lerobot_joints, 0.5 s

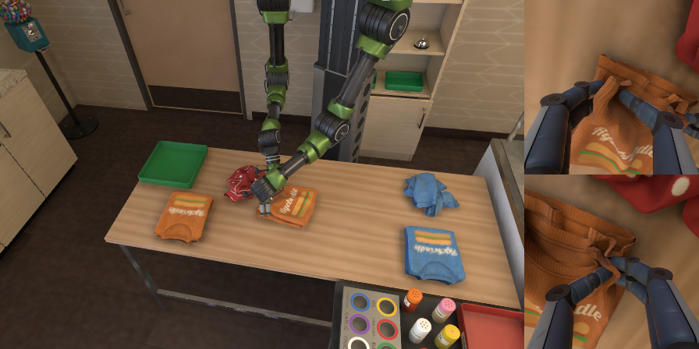R joints -32 -9 94 17 -46 154, 405 10 25, 3 3 -100, -64 -77 -4, 0, tips 0 -7 141, 12 6 144, -12 6 144. L joints -13 24 54 35 -104 56, 524 53 35, -4 -3 -100, -74 -67 5, 18, tips 0 18 145, 12 -17 146, -12 -17 146. Torso joints 745. Base. Camera 1169 664 1190, -50 -47 -73, -64 77 -6
{"right_j1.pos": -32.0, "right_j2.pos": -8.5, "right_j3.pos": 94.0, "right_j4.pos": 17.0, "right_j5.pos": -45.7, "right_j6.pos": 154.2, "right_grip.pos": 0, "right_thumb_x.pos": 0.0, "right_thumb_y.pos": -7.0, "right_thumb_z.pos": 140.7, "right_index_x.pos": 11.5, "right_index_y.pos": 5.5, "right_index_z.pos": 144.0, "right_middle_x.pos": -11.5, "right_middle_y.pos": 5.5, "right_middle_z.pos": 143.6, "left_j1.pos": -12.6, "left_j2.pos": 24.1, "left_j3.pos": 54.4, "left_j4.pos": 35.0, "left_j5.pos": -103.7, "left_j6.pos": 55.8, "left_grip.pos": 14, "left_thumb_x.pos": 0.0, "left_thumb_y.pos": 18.3, "left_thumb_z.pos": 145.2, "left_index_x.pos": 11.5, "left_index_y.pos": -17.2, "left_index_z.pos": 146.5, "left_middle_x.pos": -11.5, "left_middle_y.pos": -16.8, "left_middle_z.pos": 146.5, "t1.pos": 745.0, "forward.pos": 0.0, "left.pos": 0.0, "turn_left.pos": 0.0}

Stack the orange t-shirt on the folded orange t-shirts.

{"right_j1.pos": -32.1, "right_j2.pos": -8.6, "right_j3.pos": 93.9, "right_j4.pos": 17.0, "right_j5.pos": -45.5, "right_j6.pos": 154.3, "right_grip.pos": 0, "right_thumb_x.pos": 0.0, "right_thumb_y.pos": 12.1, "right_thumb_z.pos": 129.1, "right_index_x.pos": 11.5, "right_index_y.pos": -13.2, "right_index_z.pos": 134.0, "right_middle_x.pos": -11.5, "right_middle_y.pos": -11.3, "right_middle_z.pos": 134.7, "left_j1.pos": -13.0, "left_j2.pos": 23.6, "left_j3.pos": 55.7, "left_j4.pos": 34.9, "left_j5.pos": -104.8, "left_j6.pos": 55.8, "left_grip.pos": 32, "left_thumb_x.pos": 0.0, "left_thumb_y.pos": 28.8, "left_thumb_z.pos": 145.4, "left_index_x.pos": 11.5, "left_index_y.pos": -28.2, "left_index_z.pos": 146.8, "left_middle_x.pos": -11.5, "left_middle_y.pos": -28.3, "left_middle_z.pos": 146.8, "t1.pos": 744.9, "forward.pos": 0.0, "left.pos": 0.1, "turn_left.pos": 0.0}
